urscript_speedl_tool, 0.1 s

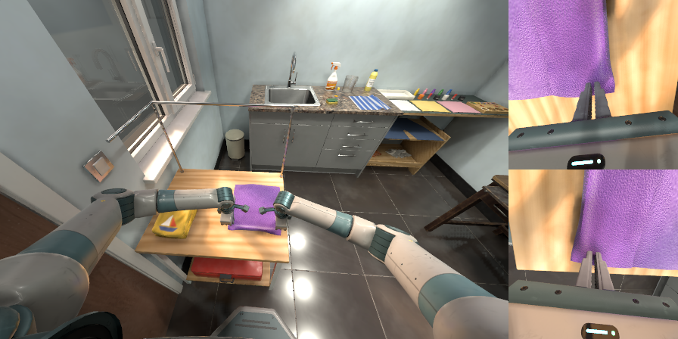R 119 808 406, 1 99 14, 7 -14 99, 7. L -116 808 429, 1 99 15, -7 15 -99, 7. Base. Head 4 45. Camera 1629, 0 71 70, 100 0 0

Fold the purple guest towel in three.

speedl(in_tool([0.002, -0.059, -0.007, 0.00, 0.00, 0.00]), a=5) # right
rq_move(238) # right
speedl(in_tool([0.003, 0.061, -0.004, 0.00, 0.00, 0.00]), a=5) # left
rq_move(238) # left
set_base([0.000, 0.000, 0.00])
set_head([0.00, 0.00])
